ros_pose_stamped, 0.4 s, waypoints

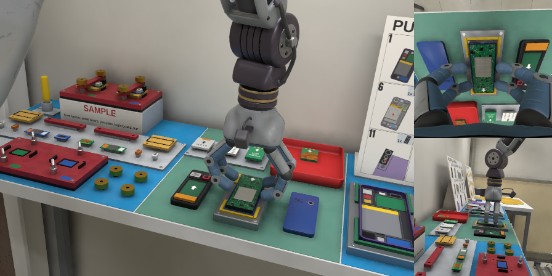R 753 -181 27, 0 0 -100, 0 100 0, 46, tips 19 -33 134, 18 29 130, -18 28 131, -18 -28 130. Camera 141 -288 391, 87 26 -41, 31 -95 6
pose: {position: {x: 0.7529, y: -0.1809, z: 0.0268}, orientation: {x: 0.002, y: -1.000, z: 0.001, w: 0.002}}
gripper: {position: 0.0459}
thumb: {thumb_x: 0.0186, thumb_y: -0.0330, thumb_z: 0.1336}
index: {index_x: 0.0184, index_y: 0.0288, index_z: 0.1302}
middle: {middle_x: -0.0184, middle_y: 0.0283, middle_z: 0.1305}
ring: {ring_x: -0.0184, ring_y: -0.0280, ring_z: 0.1303}

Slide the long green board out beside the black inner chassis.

pose: {position: {x: 0.7525, y: -0.1802, z: 0.0183}, orientation: {x: 0.002, y: -1.000, z: 0.002, w: 0.002}}
gripper: {position: 0.0410}
thumb: {thumb_x: 0.0186, thumb_y: -0.0291, thumb_z: 0.1304}
index: {index_x: 0.0184, index_y: 0.0293, index_z: 0.1302}
middle: {middle_x: -0.0184, middle_y: 0.0286, middle_z: 0.1305}
ring: {ring_x: -0.0184, ring_y: -0.0289, ring_z: 0.1303}
